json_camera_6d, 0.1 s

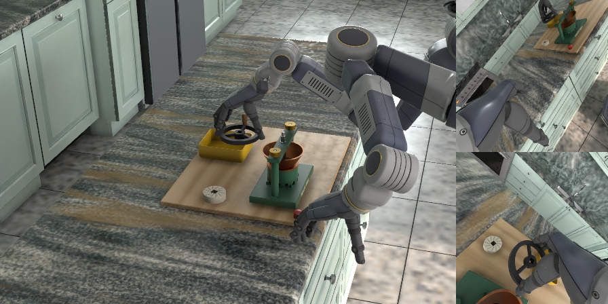R 29 -49 1848, 3 88 47, -95 -12 29, 96, tips 15 -11 124, 22 104 125, 4 102 125, -13 98 122, -27 97 106. L 191 169 1326, 3 88 47, 73 30 -61, 96, tips 15 12 123, 21 -105 124, 4 -106 125, -13 -107 122, -28 -104 102. Base. Camera 1865, -3 -88 -47
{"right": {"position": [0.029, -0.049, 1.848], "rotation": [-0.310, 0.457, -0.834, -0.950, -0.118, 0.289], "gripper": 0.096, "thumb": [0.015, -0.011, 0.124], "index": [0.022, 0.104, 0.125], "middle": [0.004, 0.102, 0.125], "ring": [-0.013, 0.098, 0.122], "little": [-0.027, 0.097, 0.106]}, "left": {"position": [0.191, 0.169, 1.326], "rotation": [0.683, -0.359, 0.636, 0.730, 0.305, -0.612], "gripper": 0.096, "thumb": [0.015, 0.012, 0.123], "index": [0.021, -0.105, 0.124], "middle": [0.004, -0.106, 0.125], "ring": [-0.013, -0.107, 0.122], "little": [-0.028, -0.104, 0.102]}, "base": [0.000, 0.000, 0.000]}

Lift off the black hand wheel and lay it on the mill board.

{"right": {"position": [0.003, -0.014, 1.878], "rotation": [-0.312, 0.457, -0.833, -0.950, -0.128, 0.285], "gripper": 0.084, "thumb": [0.016, 0.026, 0.128], "index": [0.020, 0.084, 0.129], "middle": [0.005, 0.090, 0.125], "ring": [-0.013, 0.096, 0.122], "little": [-0.027, 0.097, 0.106]}, "left": {"position": [0.191, 0.169, 1.326], "rotation": [0.683, -0.359, 0.636, 0.730, 0.305, -0.612], "gripper": 0.096, "thumb": [0.015, 0.012, 0.123], "index": [0.021, -0.106, 0.124], "middle": [0.004, -0.106, 0.125], "ring": [-0.013, -0.107, 0.122], "little": [-0.028, -0.104, 0.102]}, "base": [0.000, 0.000, 0.000]}
